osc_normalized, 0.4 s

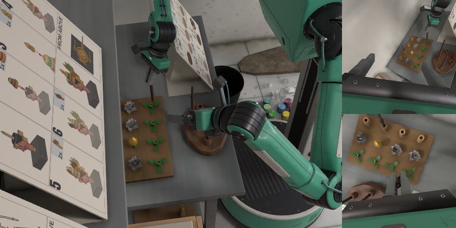R 560 -111 220, 36 12 -93, 34 -94 0, 8. L 533 309 522, 47 -69 -55, -87 -25 -43, 110. Camera 728 1007 1467, -13 -60 -79, -96 27 -5

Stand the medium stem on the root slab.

[-0.544, 0.188, 0.034, -0.002, 0.002, 0.182, 1.00, 0.000, 0.000, 0.000, 0.000, 0.000, 0.000, -1.00]
